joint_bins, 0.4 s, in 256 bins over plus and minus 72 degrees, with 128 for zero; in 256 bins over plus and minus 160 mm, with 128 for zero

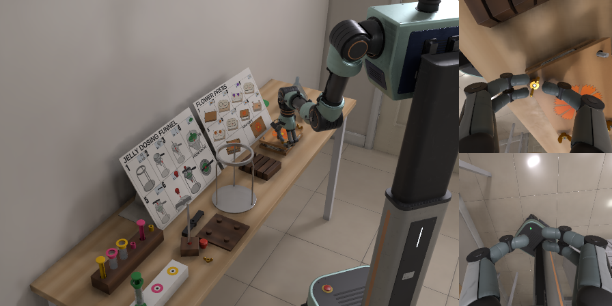R joints -31 42 111 37 -75 154, 272 -391 107, 1 2 -100, -76 -65 -2, 19, tips 0 -18 129, 12 17 130, -12 18 131. L joints 11 -1 72 -1 -83 -166, 468 232 50, 0 0 -100, 97 24 0, 17, tips 0 18 129, 12 -16 130, -12 -17 130. Torso joints 914. Base. Camera -1192 1030 1229, 79 -26 -56, -31 -95 1

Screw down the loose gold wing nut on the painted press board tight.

128 128 128 128 128 128 38 128 128 128 128 128 128 128 128 128 128 128 128 128 128 211 73 128 131 128 128 125 128 128 125 128 128 128 128 128
